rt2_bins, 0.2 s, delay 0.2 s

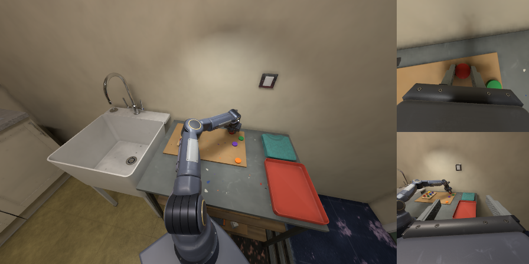R 335 -287 1225, 57 81 -10, 82 -57 5, 110. L 646 540 829, 37 21 -91, 50 -87 0, 37. Base. Head 56 43. Camera 19 69 1507, 41 61 -68, 83 -56 0

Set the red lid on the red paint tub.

0 128 128 128 128 128 128 0 114 131 146 128 127 130 255 128 128 128 128 128
